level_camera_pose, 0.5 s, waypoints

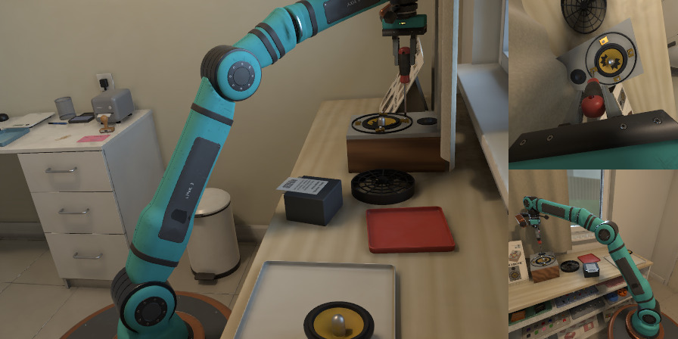R 382 337 1425, -1 100 0, -89 0 46, 31. Camera 641, -5 39 92, 99 13 0
R595584606499600500411500546031

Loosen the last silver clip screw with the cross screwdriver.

R595587606500600500405500532022
